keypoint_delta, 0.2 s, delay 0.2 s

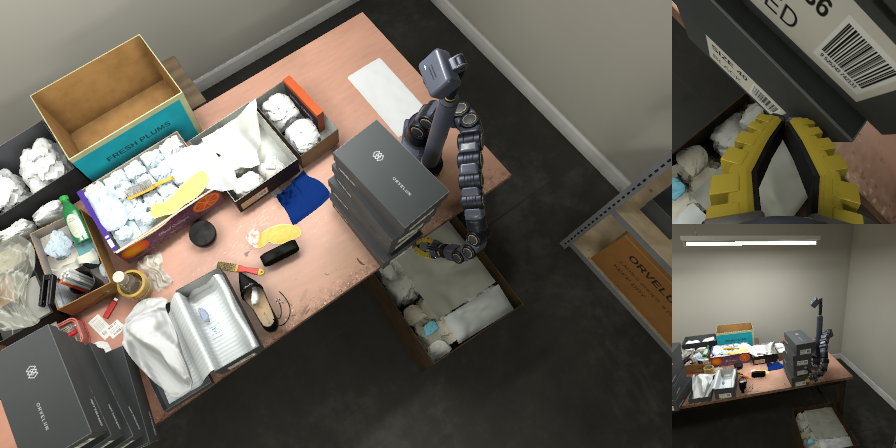R 232 1644 520, -62 70 36, 28 -24 93, 0. Camera 1721, -3 94 34, 100 3 0

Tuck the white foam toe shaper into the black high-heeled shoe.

R490503504497496502500493510
